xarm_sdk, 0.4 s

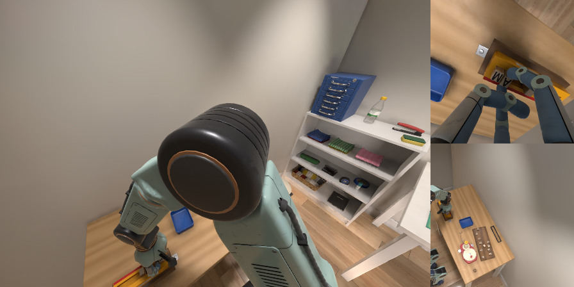R 313 227 77, 0 0 -100, 2 100 0, 27, tips 0 28 102, 16 8 149, -16 8 149. Base. Camera 48 161 707, 68 -46 -57, -56 -83 0
arm.set_servo_cartesian([313.4, 226.7, 76.8, 179.8, 0.3, 178.9])
arm.set_gripper_position(162)
arm.move_thumb(0.0, 28.4, 101.7)
arm.move_index(16.3, 7.8, 148.7)
arm.move_middle(-16.2, 8.2, 148.5)
base.move(0.0, 0.0, 0.0)

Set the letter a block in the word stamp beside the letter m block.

arm.set_servo_cartesian([313.6, 226.0, 74.7, 179.8, 0.3, 179.0])
arm.set_gripper_position(74)
arm.move_thumb(0.0, 28.3, 101.7)
arm.move_index(11.6, 6.7, 147.5)
arm.move_middle(-12.3, 7.7, 147.6)
